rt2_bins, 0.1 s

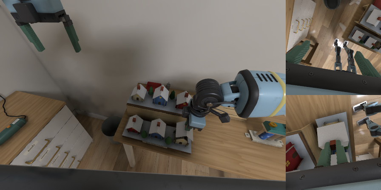R 385 -181 959, 1 1 -100, -98 21 -1, 14. L 471 287 1261, 1 0 -100, 0 -100 0, 110. Base. Camera 129 4 1415, 69 3 -72, 5 -100 0

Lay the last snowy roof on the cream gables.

0 128 128 123 128 129 128 235 128 128 128 128 128 128 0 128 128 128
